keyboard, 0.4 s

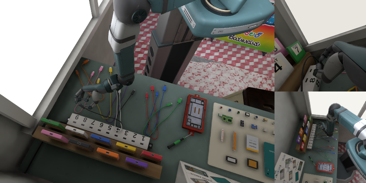R -190 724 274, -41 40 -82, -90 -6 42, 4, tips 19 33 106, 18 59 108, 6 45 64. Base. Camera 1599, 7 89 45, 100 -7 0

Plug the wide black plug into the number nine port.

> f1 s2 x4 B -17 0 0.1
